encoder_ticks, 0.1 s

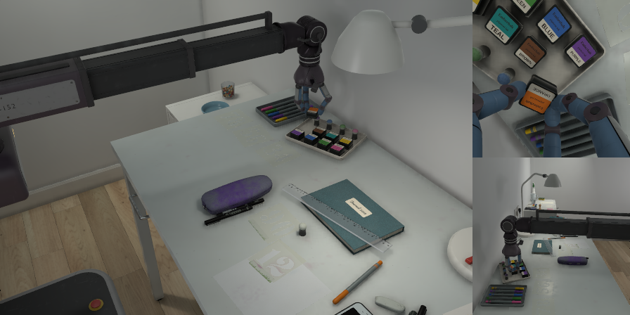R joints 3 237 237 0 -90 -129, 963 -48 73, 0 0 -100, -59 81 0, 18, tips 0 -39 146, 5 4 145, -5 4 145. Torso joints 579. Camera 216 -1090 784, 35 74 -57, 89 -46 -5
2082,237,237,2048,1027,580,18,0,-39,146,5,4,145,-5,4,145,579

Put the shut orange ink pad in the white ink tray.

2082,237,237,2048,1027,580,31,0,-4,131,-30,-17,110,29,-17,109,561
